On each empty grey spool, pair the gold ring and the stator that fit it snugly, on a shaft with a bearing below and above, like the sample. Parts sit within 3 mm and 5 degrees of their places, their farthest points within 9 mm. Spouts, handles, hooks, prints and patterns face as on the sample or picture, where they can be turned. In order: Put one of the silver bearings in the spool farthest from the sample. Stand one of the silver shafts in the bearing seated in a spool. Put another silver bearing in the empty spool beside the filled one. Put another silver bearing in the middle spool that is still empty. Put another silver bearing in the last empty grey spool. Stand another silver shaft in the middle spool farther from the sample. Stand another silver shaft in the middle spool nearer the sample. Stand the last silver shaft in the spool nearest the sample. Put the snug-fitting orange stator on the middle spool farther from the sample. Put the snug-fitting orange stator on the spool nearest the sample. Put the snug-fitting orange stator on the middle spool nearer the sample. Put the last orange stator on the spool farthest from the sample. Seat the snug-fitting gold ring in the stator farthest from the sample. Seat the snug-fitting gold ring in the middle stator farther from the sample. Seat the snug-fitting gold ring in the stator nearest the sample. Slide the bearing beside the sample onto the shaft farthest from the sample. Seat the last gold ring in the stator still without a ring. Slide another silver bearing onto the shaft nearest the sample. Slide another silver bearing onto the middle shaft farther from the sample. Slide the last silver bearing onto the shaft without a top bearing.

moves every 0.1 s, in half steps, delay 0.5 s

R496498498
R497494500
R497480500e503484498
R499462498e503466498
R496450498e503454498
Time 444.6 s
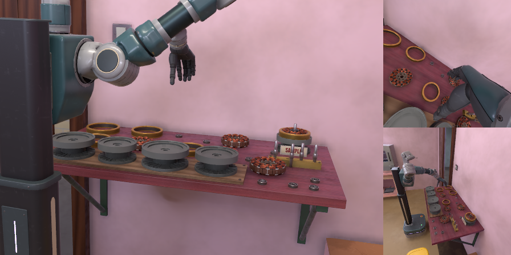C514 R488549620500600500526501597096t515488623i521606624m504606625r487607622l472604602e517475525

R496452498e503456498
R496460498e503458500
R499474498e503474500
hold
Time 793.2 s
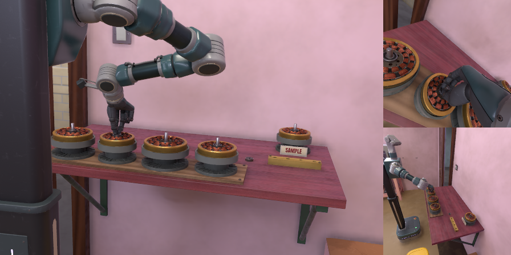C514 R437592599499600501520500598000t516540623i524556624m505547620r490541561l479540555e511522555

Rr500501498l500501498
Rm500506503r500501498
R495506503i500497499
hold
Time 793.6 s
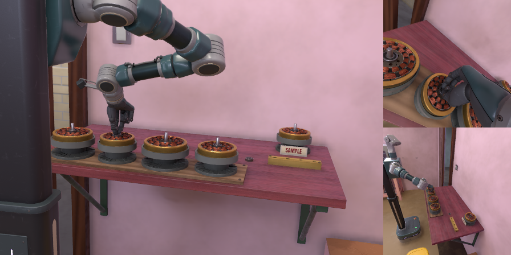C514 R437592598498600500520500598000t516540622i524557624m505548620r490542559l478541553e511522554

R496514502t500504499i500497500m501506503
R496524502i499498500
R496534502
R496544502t499503500i499499500m501507504
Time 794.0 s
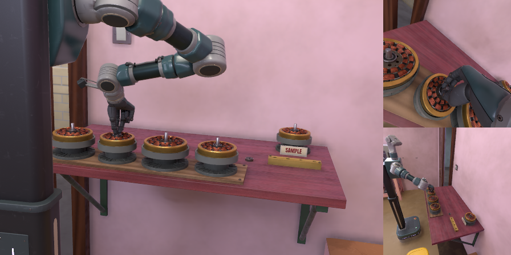C514 R438592599498600501520500598000t516538623i523557624m505548620r490543556l478542551e511522554

R496556502t499502500r500500501l501499501e490518499
R496566502
R498504508500500500500r500499502
Rl500500501
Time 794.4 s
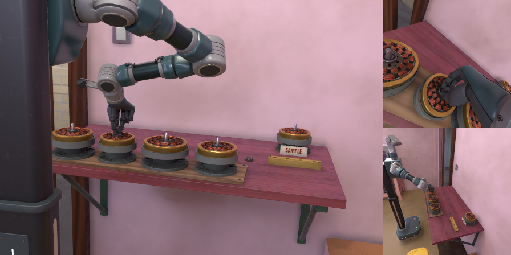C514 R438592599498600502520498598000t516538623i524556625m505548620r490543556l478542551e511522554

hold
Rt500507499m500505503
hold
hold
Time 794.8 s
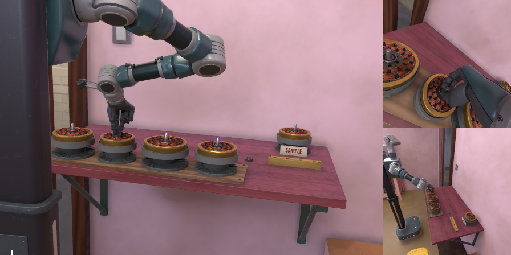C514 R438592599498600502520498598000t516538623i523557625m506549621r490542557l479541552e511522554

R495504503500500500500t500501499i501502500m501506503
R496498502t499500500m501505503r500500501l500500501
R496492497t500501500i500500501m500501501
R499484489t501501500i499499500m499496498r500500499l500500499
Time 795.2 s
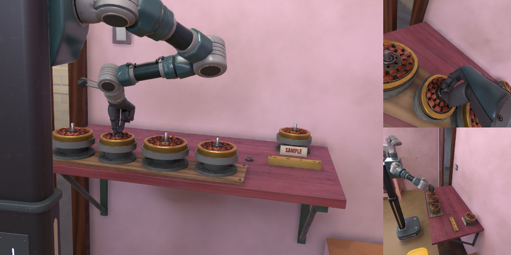C514 R438591600498600503520498598002t516535624i523555625m505550622r490542558l478541553e511522554

R499470487t501500500i499500500m499497498r500500499l500500499
R498460492t501498500i500502500m500499498
R498470496t500497500i500502500m500501499e505480504
Rt500495500i500506500m500508501r500500502l500500502
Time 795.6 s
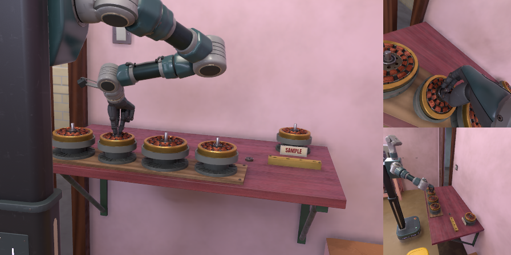C514 R437591600498600502520498598008t514533625i524557625m506555625r490542559l478541554e512522554

Rt500490500i500511500m500515502r500499504l500500503
Rt500491500i501512500m501516502r500499504l500500503
R496500497r500499505l501498503
Rr500499503l501498503
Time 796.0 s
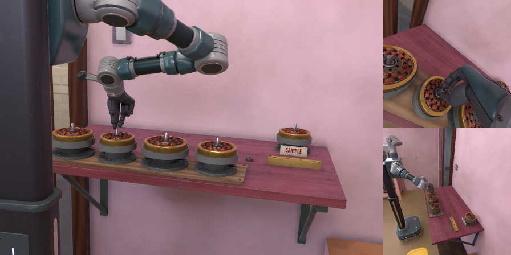C514 R438584599497600503520498598008t516533625i523558625m505553622r490542558l478541553e513519554

Rm500502501l501499503
Rr500500502
hold
Rl500500501
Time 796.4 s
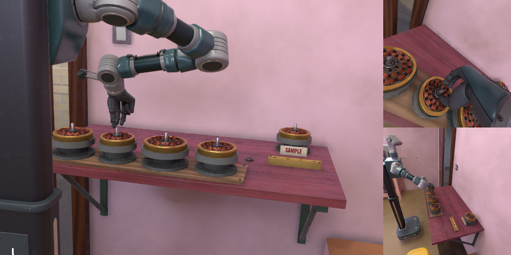C514 R438585599498600502520498598031t515523625i524570625m506569625r490541563l478540556e513519554

hold
hold
hold
R499500498
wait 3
R517490502500502500500
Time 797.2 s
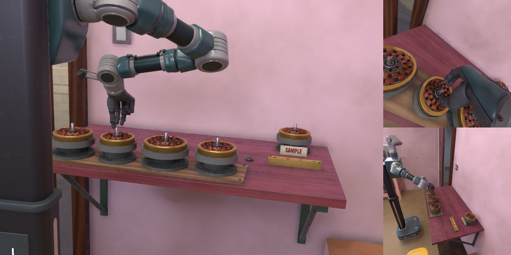C514 R438585599498600502520498598034t515522625i524571625m506571626r490540566l479539560e513519554

R542480506500506500500t500498500i500502500m500502500
R577484510500510500500t500497500i500503500m500504500
R599498514500512500500i500503500e555466447
R613508515499514498500
R614510517499514498500
R614510517499516498500
R617510518500516500500
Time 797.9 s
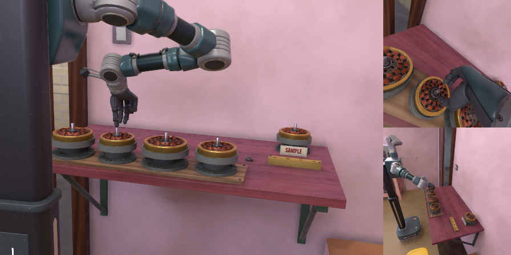C514 R443582600497600503522498597036t515522625i524572625m506572626r490540566l479539560e519516549

R617510518500516500500e531472449
R617512518499514498500e526472456
R614510517499514498500e520478462
R614514517500514500500e514486467
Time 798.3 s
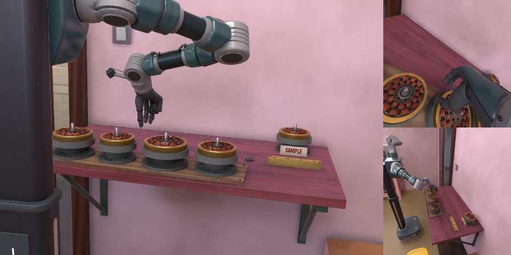C514 R467584603498600502532499595040t515520625i524574625m506575626r490540566l479539560e529510537

R614518517500516500500
R612528516499516498500
R609534515499514498500
R609536515502514499500
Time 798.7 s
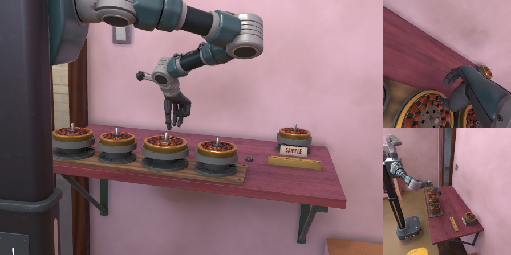C514 R491587608499600501542500591040t515520625i524575625m506575626r490540566l479539560e534505527

R610536517502514499500
R607536516499514498500e492510518
R604536516499514498500e488512525
R599534514501514497500e485516531
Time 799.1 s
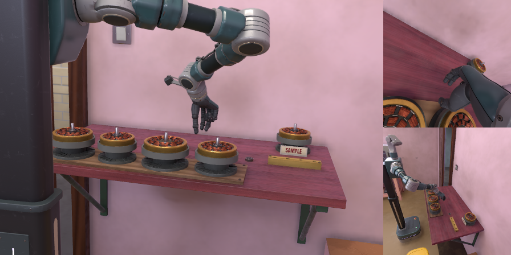C514 R515592612499600500551500586040t515520625i524575625m506575626r490540566l479539560e536504524

R583536509499512498500
R562532509500508500500
R537526505502506499500
R521518500
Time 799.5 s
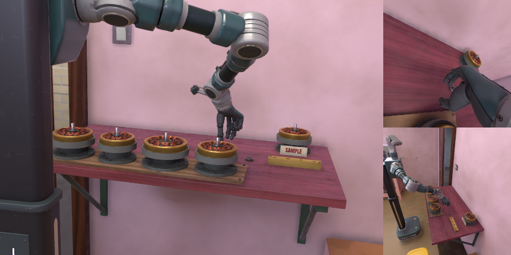C514 R538600615499600500560501580040t515520625i524575625m506575626r490540566l479539560e534506526

R508510498
hold
hold
hold
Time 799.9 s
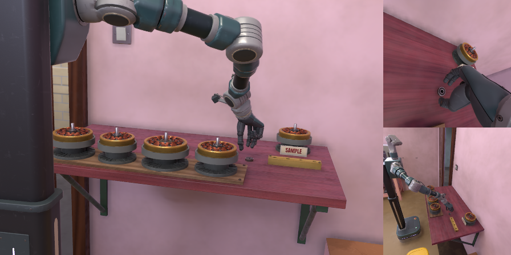C514 R554607618499600500565501576040t515520625i524575625m506575626r490540566l479539560e531510532

hold
hold
hold
R495496496
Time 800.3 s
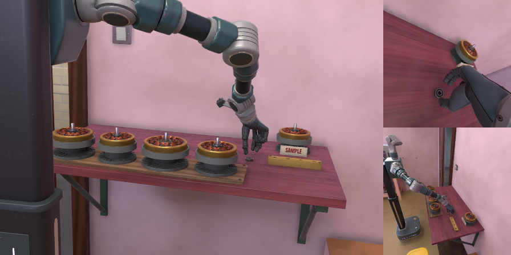C514 R556609619499600500566500575040t515520625i524575625m506575626r490540566l479539560e530512533

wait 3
R498516496
R495532496500502500500
R494536494
R495524496t500505500i500497500m500497500
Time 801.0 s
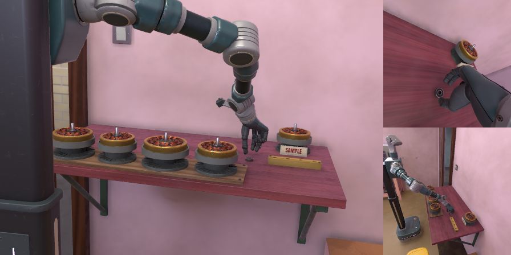C514 R556609618499600500566500575040t515520625i524575625m506575626r490540566l479539560e531511532

R498514496t500507500i500495500m500494500
R496508497i500495500
Rt500506500i500495500m500494500
Rt500505500i500495500m500494500
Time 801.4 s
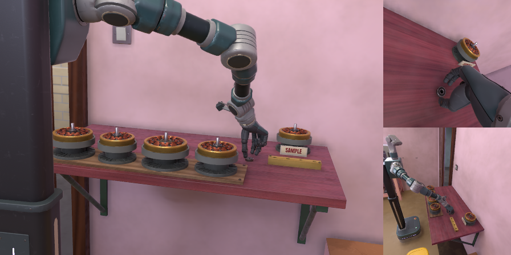C514 R556614618499600500567500574040t515520625i524575625m506575626r490540566l479539560e529515534

Rt500506500i500495500m500494500
Rt500501500i500495500m500497500
Rt500505499i499499500m500498499
Rt501511497i499497499m500496498r500500498l500500498
